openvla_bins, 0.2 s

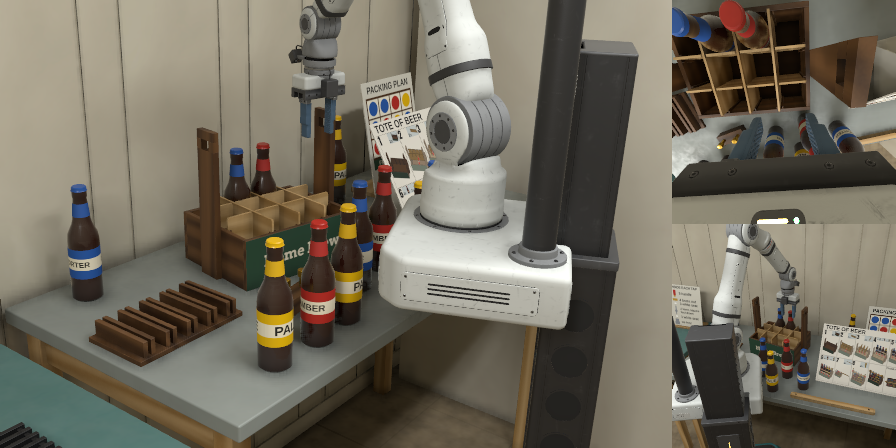R -39 -202 1784, -3 93 35, 74 -22 63, 53. Base. Camera 733, 2 -94 -35

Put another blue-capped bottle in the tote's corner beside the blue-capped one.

165 129 126 128 128 127 130 128 128 128
